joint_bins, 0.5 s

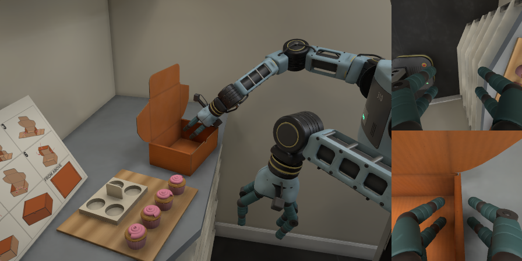R joints 98 29 -119 82 -125 56 -5, 668 -186 910, 64 -17 -75, -23 -97 2, 35, tips 19 -26 131, 19 25 131, -19 25 131, -19 -26 131. L joints 103 93 -94 130 -91 89 36, 382 352 993, 17 -1 -99, 99 -2 17, 64, tips 19 40 131, 19 -40 131, -19 -40 131, -19 39 131. Torso joints 683. Base. Camera 409 899 1463, 20 -87 -45, -97 -24 3

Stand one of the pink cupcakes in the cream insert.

159 142 133 161 149 151 126 46 128 134 126 128 119 126 128 119 126 128 139 126 129 128 129 128 129 129 128 145 128 128 128 128 128 128 128 128 128 128 128 128 126 128 128 128
